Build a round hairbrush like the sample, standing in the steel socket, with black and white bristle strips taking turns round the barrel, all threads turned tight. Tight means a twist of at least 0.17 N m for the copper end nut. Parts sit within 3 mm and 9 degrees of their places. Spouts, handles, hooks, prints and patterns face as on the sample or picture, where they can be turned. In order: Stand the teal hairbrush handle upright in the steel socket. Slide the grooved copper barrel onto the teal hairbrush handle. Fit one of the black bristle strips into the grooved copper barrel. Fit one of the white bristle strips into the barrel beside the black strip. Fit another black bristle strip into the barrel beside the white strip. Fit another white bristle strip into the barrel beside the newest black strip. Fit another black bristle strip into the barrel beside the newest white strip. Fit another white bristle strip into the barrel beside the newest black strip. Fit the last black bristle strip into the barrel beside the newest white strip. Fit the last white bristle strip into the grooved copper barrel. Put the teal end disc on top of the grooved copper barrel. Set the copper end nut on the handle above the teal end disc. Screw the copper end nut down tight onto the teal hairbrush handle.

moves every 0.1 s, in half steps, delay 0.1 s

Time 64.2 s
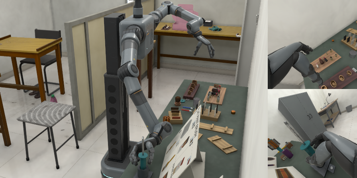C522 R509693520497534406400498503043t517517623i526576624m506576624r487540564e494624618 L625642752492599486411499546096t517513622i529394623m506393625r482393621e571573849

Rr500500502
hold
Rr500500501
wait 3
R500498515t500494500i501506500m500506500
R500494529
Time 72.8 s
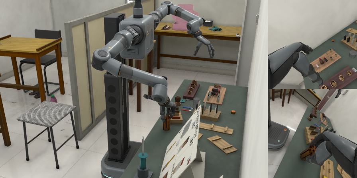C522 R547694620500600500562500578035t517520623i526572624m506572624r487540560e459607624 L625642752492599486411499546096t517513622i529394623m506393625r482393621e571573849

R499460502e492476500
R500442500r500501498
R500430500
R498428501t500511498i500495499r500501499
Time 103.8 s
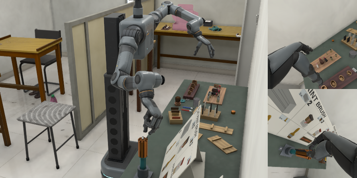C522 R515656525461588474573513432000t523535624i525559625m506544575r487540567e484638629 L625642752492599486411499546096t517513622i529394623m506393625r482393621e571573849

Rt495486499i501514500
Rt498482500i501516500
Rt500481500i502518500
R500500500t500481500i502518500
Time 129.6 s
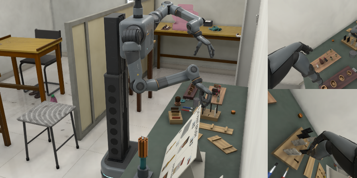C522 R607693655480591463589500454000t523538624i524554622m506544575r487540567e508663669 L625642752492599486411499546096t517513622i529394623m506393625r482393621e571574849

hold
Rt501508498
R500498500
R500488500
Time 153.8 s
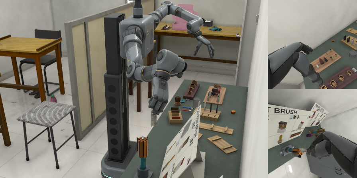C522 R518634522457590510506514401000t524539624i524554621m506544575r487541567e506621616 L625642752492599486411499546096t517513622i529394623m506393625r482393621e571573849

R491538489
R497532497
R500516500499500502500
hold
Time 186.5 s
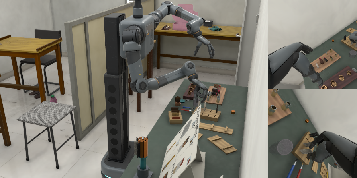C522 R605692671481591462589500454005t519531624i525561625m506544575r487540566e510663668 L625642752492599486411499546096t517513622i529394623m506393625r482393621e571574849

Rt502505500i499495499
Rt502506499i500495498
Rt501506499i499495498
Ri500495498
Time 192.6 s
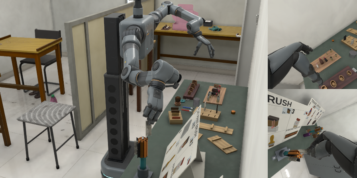C522 R516641520458591501505503400000t523539624i524554623m506544575r487540566e499628619 L625642752492599486411499546096t517513622i529394623m506393625r482393621e571574849

hold
hold
hold
hold
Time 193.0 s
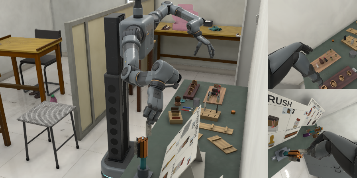C522 R516641520458591500505503400000t523539624i524554623m506544575r487540566e499628619 L625642752492599486411499546096t517513622i529394623m506393625r482393621e571574849

R502504501499502502500
R502508499499506504500
R503512497501506504500
R503512497501506504500
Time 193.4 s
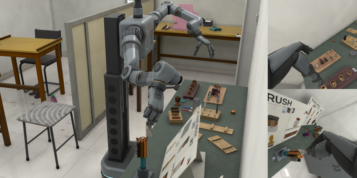C522 R516643520456590502502503400000t523539624i524554623m506544575r487540566e500627619 L625642752492599486411499546096t517513622i529394623m506393625r482393621e571574849

R502512499
R500512500
R499512502
R499508502
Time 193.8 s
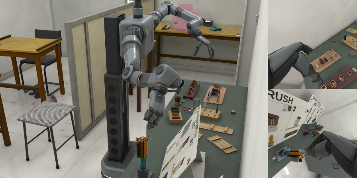C522 R516646519455589502500503400000t523539624i524554623m506544575r487540566e501628619 L625642752492599486411499546096t517513622i529394623m506393625r482393621e571574849

R500504500
hold
hold
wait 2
R499506502500496500500
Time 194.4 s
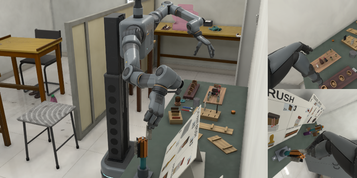C522 R516646519455589502500503400000t523539624i524554623m506544575r487540566e501628619 L625642752492599486411499546096t517513622i529394623m506393625r482393621e571574849

R499514502501490498500
R499518504501482498500
R496518507500474500500
R496516507498472499500
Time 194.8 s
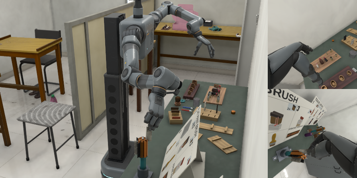C522 R516649520455590498511503401000t523539624i524554623m506544575r487540566e496632622 L625642752492599486411499546096t517513622i529394623m506393625r482393621e571574849

R498516508501474498500
R498514508500476500500
R498514508500476500500
R496514505500476500500
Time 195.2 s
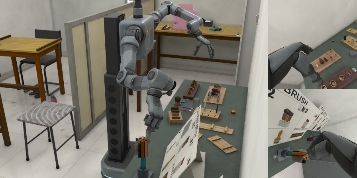C522 R516653521457590489530503405000t523539624i524554623m506544575r487540566e490636626 L625642752492599486411499546096t517513622i529394623m506393625r482393621e571574849

R496512505500478500500
R496512505500478500500
R496512505500478500500
R496514507500476500500
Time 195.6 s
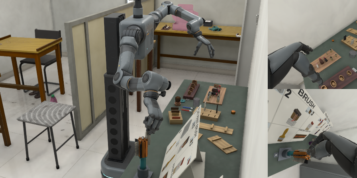C522 R515655522460589481547503412000t523539624i524554623m506544575r487540566e486638628 L625642752492599486411499546096t517513622i529394623m506393625r482393621e571574849

R496514507501476498500
R496514505501476498500
R496514505500476500500
R494514505500474500500
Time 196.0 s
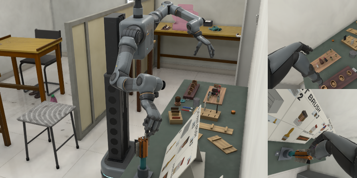C522 R514659523464590474562503422000t523539624i524554623m506544575r487540566e481640631 L625642752492599486411499546096t517513622i529394623m506393625r482393621e571574849

R494516505500474500500
R494520505500480500500
R497520503500488500500
R499514502
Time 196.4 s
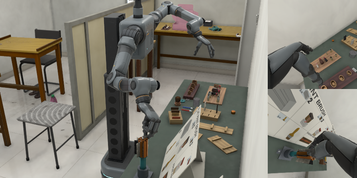C522 R514663524469590468575503433000t523539624i524554623m506544575r487540566e477640633 L625642752492599486411499546096t517513622i529394623m506393625r482393621e571574849

hold
R500500500
hold
Rt500496500i500502500
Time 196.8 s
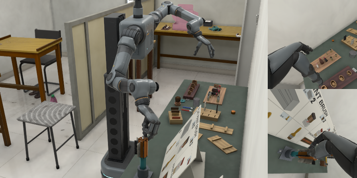C522 R514664524469590468575503434000t523539624i524554623m506544575r487540566e477641633 L625642752492599486411499546096t517513622i529394623m506393625r482393621e571574849

Rt501497500
Ri500502500
Rt500498500i500503501
Ri500504501
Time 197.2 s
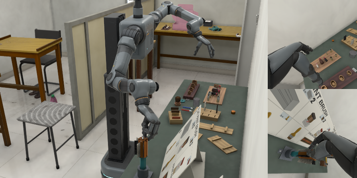C522 R514664524469590468575503434000t524536624i524556623m506544575r487540566e477641633 L625642752492599486411499546096t517513622i529394623m506393625r482393621e571574849

Rt499499500i500502501
Ri500499500
hold
Ri500499500
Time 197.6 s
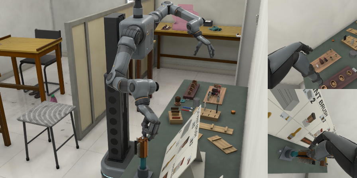C522 R514664524469590468575503434000t523535624i525558624m506544575r487540566e477641633 L625642752492599486411499546096t517513622i529394623m506393625r482393621e571574849

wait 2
R500492500
R501484502
R505476506
R506468508
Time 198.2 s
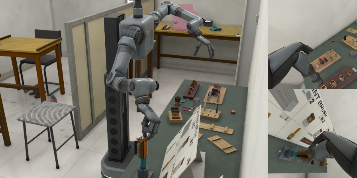C522 R514662524469590468575503434000t523535624i525558624m506544575r487540566e477640633 L625642752492599486411499546096t517513622i529394623m506393625r482393621e571574849

R505472506
R503482505
hold
R500498500
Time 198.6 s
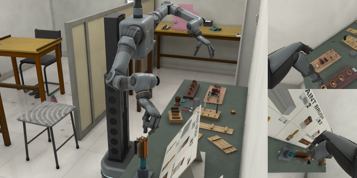C522 R515656526469590468575503434000t523535624i525558624m506544575r487540566e477639632 L625642752492599486411499546096t517513622i529394623m506393625r482393621e571574849

hold
hold
Rt494495499i500505501
Rt494489499i501510501
Rt495484500i501515501
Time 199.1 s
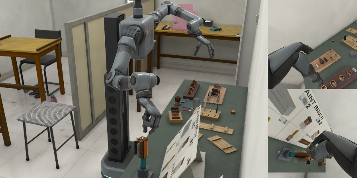C522 R515656525469590468575503434002t520533624i525560624m506544575r487540566e477639632 L625642752492599486411499546096t517513622i529394623m506393625r482393621e571574849

Rt498482500i501517500
Rt500482500i502518500
Rt500482500i502518500
Rt500483500i501516500
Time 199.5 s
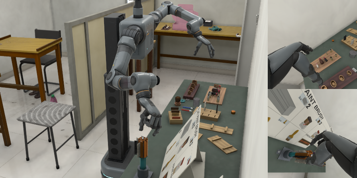C522 R515656525469590468575503434034t517512624i527581625m506544575r487540566e477639632 L625642752492599486411499546096t517513622i529394623m506393625r482393621e571574849

Rt500484500i502517500
Rt500486499i501513500
hold
Rt500493498i500505499
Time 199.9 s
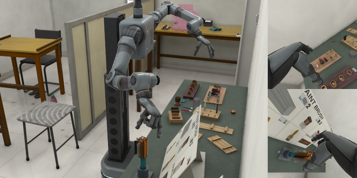C522 R515656525469590468575503434065t517491623i529602625m506544575r487540566e477639632 L625642752492599486411499546096t517513622i529394623m506393625r482393621e571574849

hold
hold
hold
hold
R507500511500498500500t500509502i500498501
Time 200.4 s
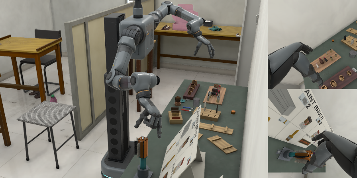C522 R515656525469590468575503434070t517487622i529604624m506544575r487540566e477639632 L625642752492599486411499546096t517513622i529394623m506393625r482393621e571574849

R518504524t500515502i499492501
R531508543500498500500t500518502i499488501
R541510556t500513500i499488500e490522526
R541508556500498500500t500512500i499490500
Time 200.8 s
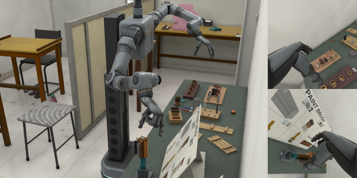C522 R520658532470590468576502435049t517503624i528594625m506544575r487540566e476643636 L625642752492599486411499546096t517513622i529394623m506393625r482393621e571574849

R540508554501496498500t500513500i499489500
R547512560t500516500i499489500
R558516572502496501500i499490500
R564514578t500508500i499489500
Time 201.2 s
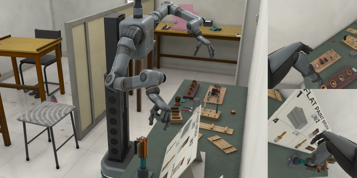C522 R530660546471590467578502437026t517519624i527580625m506544575r487540566e476648642 L625642752492599486411499546096t517513622i529394623m506393625r482393621e571574849

R567512581500496500500t500506500i499488500
R569512582501496498500t500507500i499487500
R568512579502496499500t500501499i500496499
R568512579502496499500t500506499i499492498m500500498r500500498
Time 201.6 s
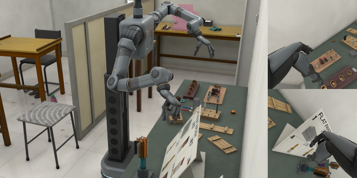C522 R543662561472590466579502439013t517526624i525568625m506544575r487540566e477652647 L625642752492599486411499546096t517513622i529394623m506393625r482393621e571574849

R570510580500496500500t500502500i500497500m500501500r500500501
R570508578500496500500t500501500i500497500m500501500r500500501
R570510580501496498500t501504499i500495499m500500499r500500499
R570510580501496498500t500499500i500499500m500499500r500500501
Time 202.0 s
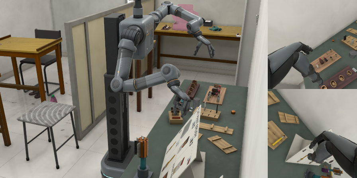C522 R561665581474590465581501442007t517530623i525562625m506544575r487540567e484657652 L625642752492599486411499546096t517513622i529394623m506393625r482393621e571574849

R568508579502496501500t500503499i500497499r500500499
R570508580502494501500t499499501i500502501m500500501r500500501
R570508580t500501500i500499500
R570508580501496498500t501504499i500496499m500500498r500500498
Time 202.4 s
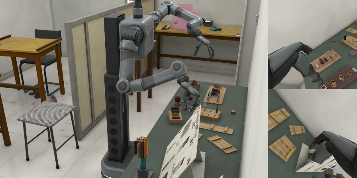C522 R576667599475590465583501445004t517531623i525561624m506544575r487540566e493660655 L625642752492599486411499546096t517513622i529394623m506393625r482393621e571574849

R568508577501496498500t500499500i500502500m500500501r500500501
R563510574500496500500i500503501m500500501r500500501
R557510566500496500500m500500501r500500501
R550510557502496499500t500499501
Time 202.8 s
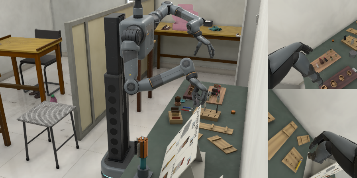C522 R591669616476590464585501447005t517531623i525562625m506544575r487540567e503661659 L625642752492599486411499546096t517513622i529394623m506393625r482393621e571574849

R546510554502496499500
R552512562500496500500
R564516572500496500500
R568522577501496498500
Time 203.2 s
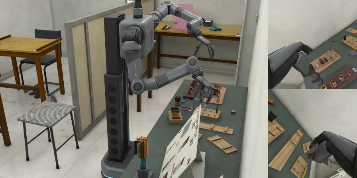C522 R603671629477590463586501449006t517530624i525562625m506544575r487540567e512661663 L625642752492599486411499546096t517513622i529394623m506393625r482393621e571574849

R570524580501496498500e548490506
R568528577501496498500e550484494
R568532573501494498500e550482492
R563534567e551482499
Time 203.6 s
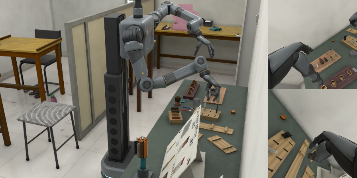C522 R616676644479590463587500451006t517530624i525562625m506544575r487540567e521659664 L625642752492599486411499546096t517513622i529394623m506393625r482393621e571573849

R555532559502496499500e546482499
R541526544e535482494
R523516526e523488494
R510506509
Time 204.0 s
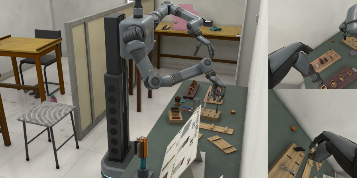C522 R629684657480591462589500454006t517530624i525562625m506544575r487540567e532655663 L625642752492599486411499546096t517513622i529394623m506393625r482393621e571573849

hold
R500500500
hold
hold
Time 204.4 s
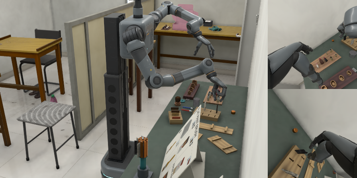C522 R630684658481591463589500454006t517530624i525562625m506544575r487540567e532655663 L625642752492599486411499546096t517513622i529394623m506393625r482393621e571574849

hold
hold
R501508498
R501518498498500501500
R500526500
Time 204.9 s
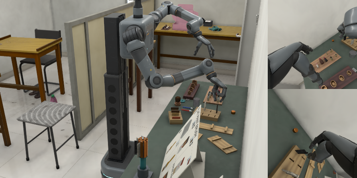C522 R630686658480591462589500454006t517530624i525562625m506544575r487540567e532655663 L625642752492599486411499546096t517513622i529394623m506393625r482393621e571574849

R502530501500500500500
R500528500
R498522499
hold
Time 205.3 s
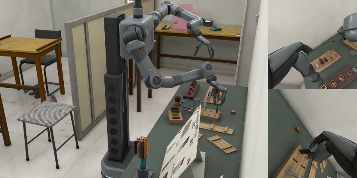C522 R630692658480590462589500454006t517530624i525562625m506544575r487540567e531655664 L625642752492599486411499546096t517513622i529394623m506393625r482393621e571574849

R500502500
hold
R500500500
Rt505503501i500498500
Ri500495499
Rt505504500
